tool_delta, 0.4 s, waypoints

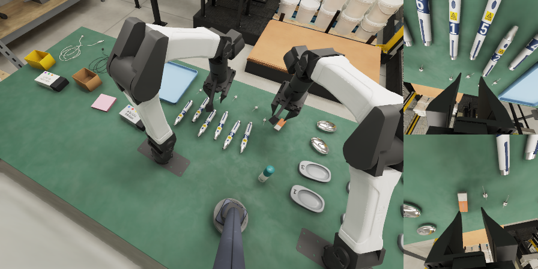R 289 568 411, 9 98 18, -86 -2 52, 43. L 55 555 483, 12 96 25, -92 2 39, 40. Camera 629, 0 86 50, 100 0 0

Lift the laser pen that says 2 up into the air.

R500528509502500483500 L511558510501501504500
